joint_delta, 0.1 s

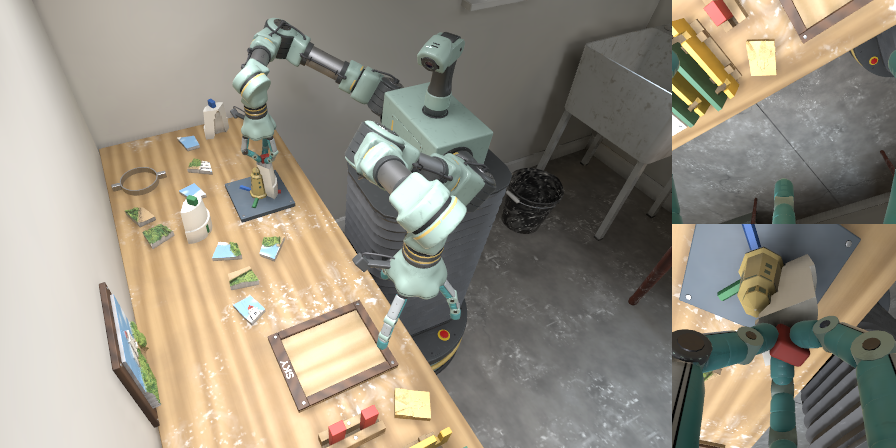R joints 119 39 -103 105 -101 111 28, 452 -187 148, -4 0 -100, -100 1 4, 12, tips 0 -13 143, 12 7 144, -13 6 144. L joints 126 -1 81 77 -74 -134 56, 393 499 304, 0 0 -100, 0 -100 0, 142, tips 0 82 147, 71 -41 147, -71 -41 147. Torso joints 259. Base. Camera 704 852 994, -29 -62 -73, -91 40 2

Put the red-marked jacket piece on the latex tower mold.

R496502500503497496504505t500518489i467486472m534485471 B500500500
